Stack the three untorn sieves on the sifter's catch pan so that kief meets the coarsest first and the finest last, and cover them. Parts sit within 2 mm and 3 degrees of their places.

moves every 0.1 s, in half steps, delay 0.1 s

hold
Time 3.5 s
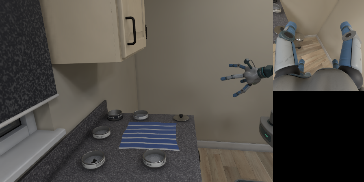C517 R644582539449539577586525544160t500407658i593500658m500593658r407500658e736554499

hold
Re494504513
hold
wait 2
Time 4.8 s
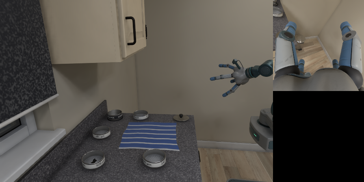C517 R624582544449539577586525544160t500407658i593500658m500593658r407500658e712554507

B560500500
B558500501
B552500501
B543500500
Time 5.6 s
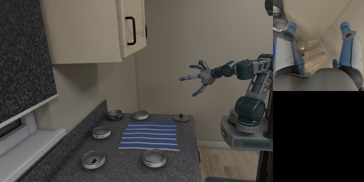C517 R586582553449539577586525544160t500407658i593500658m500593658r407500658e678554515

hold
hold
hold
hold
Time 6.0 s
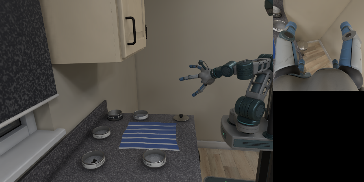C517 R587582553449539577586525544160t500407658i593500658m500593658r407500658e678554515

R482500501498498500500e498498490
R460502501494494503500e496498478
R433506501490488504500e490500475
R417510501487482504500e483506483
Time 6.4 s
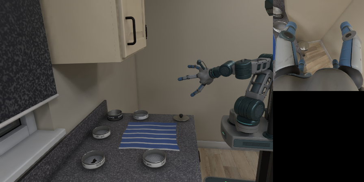C517 R579582553445541573584528547160t500407658i593500658m500593658r407500658e676554511

R405514503483476505500
R399516504481474505500
R397520505478472504500
R397522505476470502500e456512505
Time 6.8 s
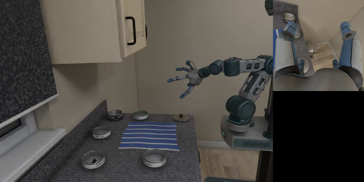C517 R561585553435547560576536554160t500407658i593500658m500593658r407500658e669556510

R399526504476470502500e447504511
R401530504476472500500
R403534504477472498500
R404538506479472497500
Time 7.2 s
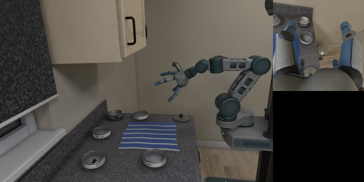C517 R539592554426556538565545561160t500407658i593500658m500593658r407500658e655553515

R406542505479474497500
R407546503481478495500
R415548502485482494500
R429548501489484496500
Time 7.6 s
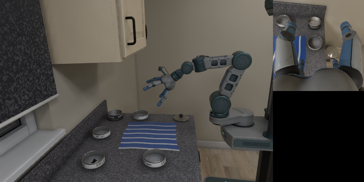C517 R519601554424563518557551564160t500407658i593500658m500593658r407500658e635547525

R450540502491488497500
R466528502494492499500
R482516499
hold
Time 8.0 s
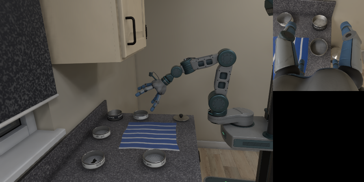C517 R509609555425566509554553565160t500407658i593500658m500593658r407500658e625545531

hold
hold
hold
R488510504
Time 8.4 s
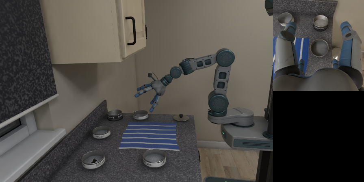C517 R509609554425565509554553565160t500407658i593500658m500593658r407500658e625545531

R477522508
R465536510
R459542509
R457542507500500502500
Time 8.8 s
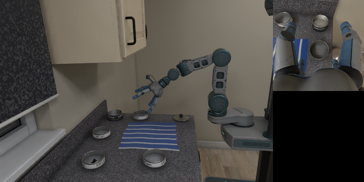C517 R504614556425565509554553565160t500407658i593500658m500593658r407500658e616545534

R457540507
R462530506
R468522503t500506500i494500500m500494500r506500500
R476512502t500512500i488500500m500488500r512500500
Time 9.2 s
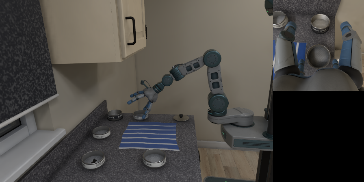C517 R495622557425565509554554565160t500407658i593500658m500593658r407500658e605546537

R482508503t500511500i489500500m500489500r511500500
R490504502t500503500i499500500m500498500r501500500
Rt500503500i495500501m500495501r505500501
Rt500506501i490500502m500489502r511500502
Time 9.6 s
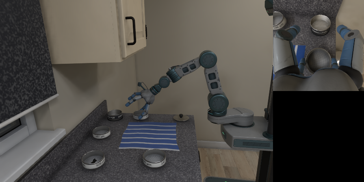C517 R492624558424565509554554565147t500417658i584500658m500584658r416500658e603547537

Rt500509501i485500502m500485502r515500502
Rt500506501m500487502r513500502
Rt500503501i494500501
hold
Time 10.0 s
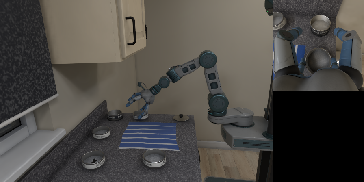C517 R492624557424565509553554565136t500426659i570500660m500581658r419500658e603547537

hold
hold
R500482502
R496464503
R483446505
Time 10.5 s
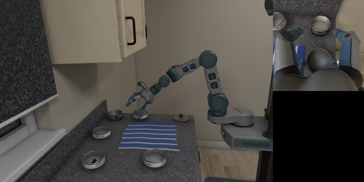C517 R491620558424565509553554565135t500426660i569500661m500581658r419500658e604547537

R465440508
R439446512500500498500
R421458515
R416478518
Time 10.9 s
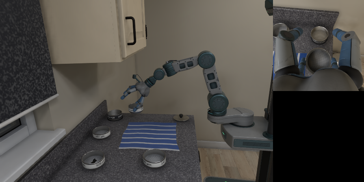C517 R480609560425566509554553565135t500426660i569500661m500581658r419500658e597549540

R424492517500502500500
R441500512
R459504507
R478502504
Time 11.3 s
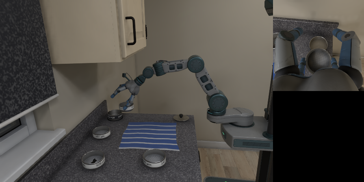C517 R467609563426566509555553565135t500426660i569500661m500581658r419500658e585555543

hold
hold
hold
hold
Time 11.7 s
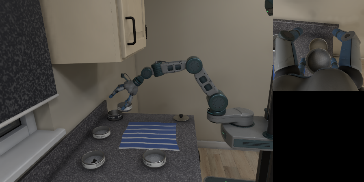C517 R466609563425566509555553565135t500426660i569500661m500581658r419500658e584555543

R482504503499500496500
R462506504498500490500
R446512507498500488500
R442512505498500488500
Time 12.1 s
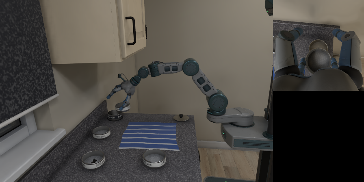C517 R459610564429570509558551564135t500426660i569500661m500581658r419500658e576561545

R444510507498500488500
R448510506498500490500
R457510507
R470510503e452598518
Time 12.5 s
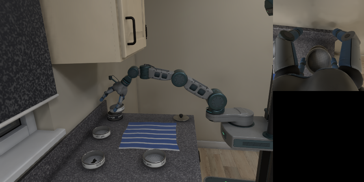C517 R449614565435576508562547563135t500426660i569500661m500581658r419500658e561581550

R484506501e475568510
R488502502501500506500e488528504
R488496502501500508500e512468500
R494498501502498512500e536416496
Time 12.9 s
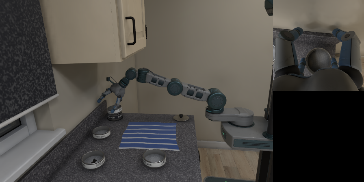C517 R445615565432573508560549564135t500426660i569500661m500581658r419500658e558587551

R510498498502498514500
R516502497502500514500
R512502498500502512500
R508502501
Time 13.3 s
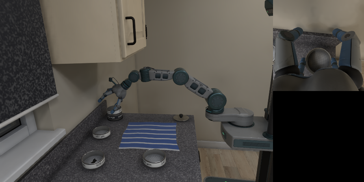C517 R447615565426566509555553564135t500426660i569500661m500581658r419500658e567571550

R504504499
hold
hold
hold
R498500500
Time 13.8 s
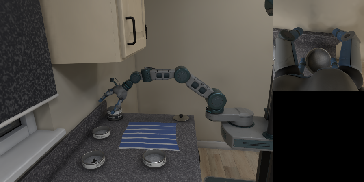C517 R448615565425566509555553564135t500426660i569500661m500580658r419500658e568570550

R498500502
Rt500495500i506500500m500494502r506500502
Rt500487499i517500499m500505501r495500501
Rt500483498i523500497m500512499r489500499
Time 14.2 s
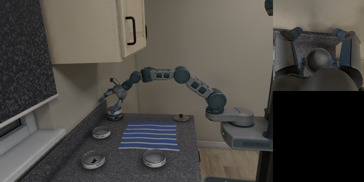C517 R447615565426566509555553564142t500421659i575500661m500582659r417500659e567571550

R500502500t500486498i519500497m500513499r488500499
hold
Rm500503500r497500500
hold
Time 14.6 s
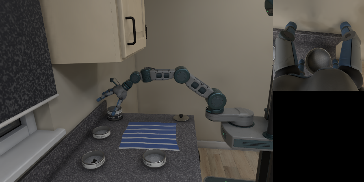C517 R447616565426566509555553564160t500407657i594500658m500594658r406500658e567571550

Rm500499500r501500500
hold
R502496500
R508484499
R514470498
R516458489500498500500
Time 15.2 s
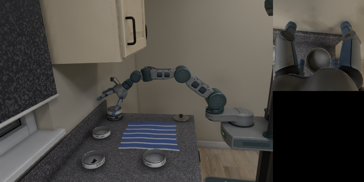C517 R449613565425566509555554564160t500407657i594500658m500593658r407500658e569569549

R514452475500494502500
R509460446501492504500
R505472418501490504500
R502486398501488504500
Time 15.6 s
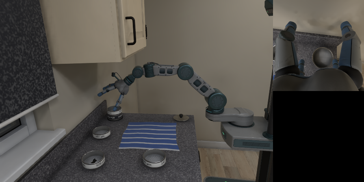C517 R451604554423564505550555567160t500407657i594500658m500593658r407500658e573564545

R501496394501486506500
R501506394501484508500
R501510394501484508500
R499516395499486506500
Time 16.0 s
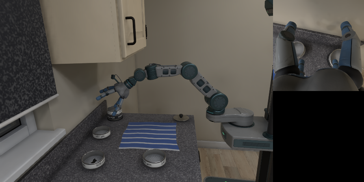C517 R451605531420560497540556573160t500407657i594500658m500593658r407500658e575562536

R497520395499486506500
R495526406499488506500
R495528418501490504500
R494524438501492504500
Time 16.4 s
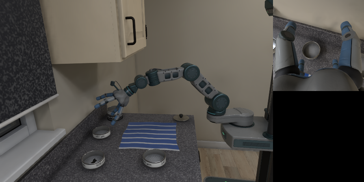C517 R450610511419557490531558575160t500407657i594500658m500593658r407500658e574564528

R493518457
R497512480
R499504494498498500500
hold
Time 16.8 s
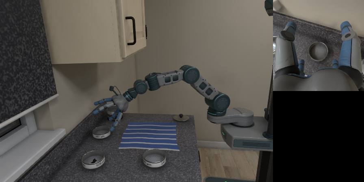C517 R449612505418556487528558576160t500407657i594500658m500593658r407500658e573565526

R499498504500500500500
hold
hold
R489512498
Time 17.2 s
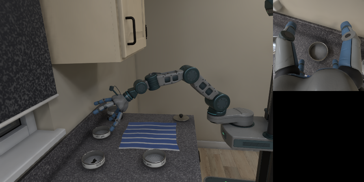C517 R449612505418556487528558576160t500407657i594500658m500593658r407500658e572565526

R475526496
R462538492
R458538493
R460532492
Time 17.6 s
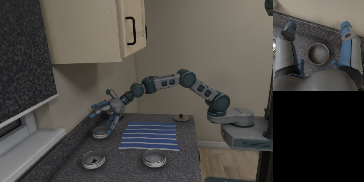C517 R441620504419557488529558576160t500407657i594500658m500593658r407500658e566573524

R465524496t500506500i494500500m500494500r506500500
R473514496t500512500i488500500m500488500r512500500
R479508497t500512500r511500500
Rt500504500i493500500
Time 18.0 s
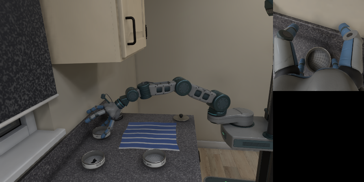C517 R435623503419557488529558576145t500419658i583500658m500583658r417500658e560583523

Rt500501501i497500501m500498501r503500501
Rt500503502i493500503m500493503r508500503
Rt500507502i490500503m500489503r512500503
Rt500506501
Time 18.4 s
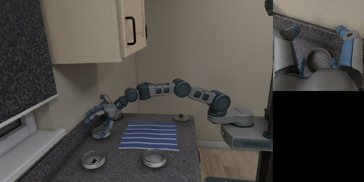C517 R435623503418556488528558576141t500422659i577500660m500582659r419500659e560584523

Rt500505500i493500501m500489502r511500502
Rm500489502
Ri498500500
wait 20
R507482503500502500500
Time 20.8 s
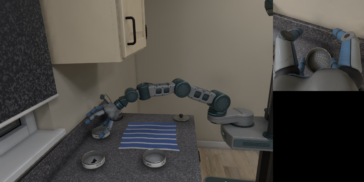C517 R435623503418556487528558576135t500427660i570500661m500581659r419500659e560584523

R515462508500504500500
R532442521500508500500
R545432539500512500500
R554432558500514500500
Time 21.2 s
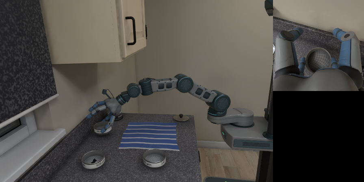C517 R441612507417556492532559574135t500427660i570500661m500581659r419500659e566573524

R558438572500518498500
R556450582502520498500
R555458588502520498500
R554468595502520498500
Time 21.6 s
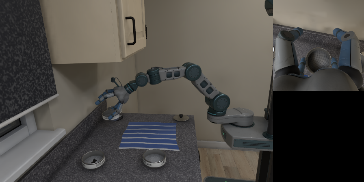C517 R454600526417556504543558569135t500427660i570500661m500581659r419500659e579559529

R553476599500522498500
R547486602500522498500
R543494602502520498500
R536504597502516498500
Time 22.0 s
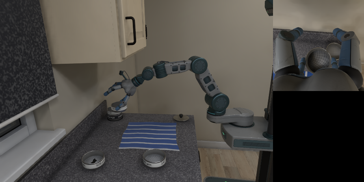C517 R463598545418556515551558563135t500427660i570500661m500581659r419500659e588553535

R529510589500512498500
R519514568500510498500
R510514549
R504508522500504500500
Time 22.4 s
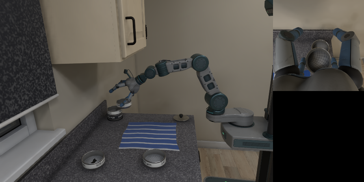C517 R468600560420557521556557560135t500427660i570500661m500581659r419500659e591551540

hold
hold
hold
hold
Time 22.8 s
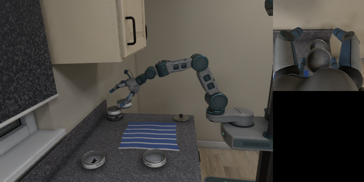C517 R468601561420556522557558559135t500427660i570500661m500581659r419500659e591552540

hold
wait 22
R483502505499500494500
R463506510498500490500
R446510515498500488500
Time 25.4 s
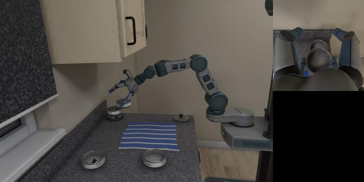C517 R464601562423560521559556558135t500427660i570500661m500581659r419500659e586554541

R440508516498500486500
R442508516498500488500
R447512513499498492500
R459510509499498496500
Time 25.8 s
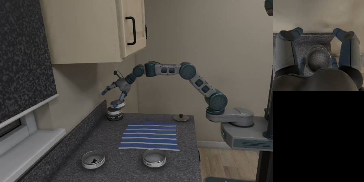C517 R451605565429567520564551558135t500427660i570500661m500581659r419500659e570566543

R471508507
R481506505501500504500
R488504504501500506500
R498502500502500510500
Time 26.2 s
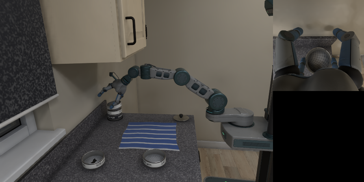C517 R448606566428566520563551558135t500427660i570500661m500581659r419500659e566572544

R508502499502500514500
R512502498503500516500
R512502496502500514500
R508504497
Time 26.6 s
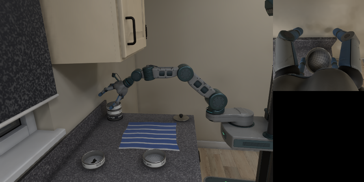C517 R449607566421558521558557559135t500427660i570500661m500581659r419500659e572565544

R504504497
hold
hold
hold
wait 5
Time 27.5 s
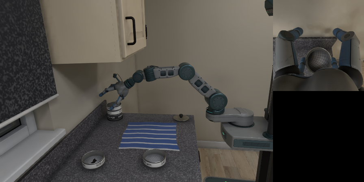C517 R450607565421558521557557559136t500427660i570500661m500581659r420500659e572564543

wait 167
Rt500497500i503500500m500492502r508500502
R500502500t500490500i512500499m500501501r499500501
Rt500483498i520500497m500510499r489500499
Rt500484498i520500496m500511498r487500498
Ri513500497m500511498r489500498
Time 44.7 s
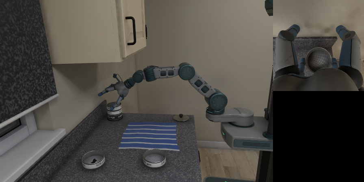C517 R450607565421558521557557559160t500410658i587500659m500589659r411500659e572564543

Rm500505499r495500499
hold
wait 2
R502498502
R506488499
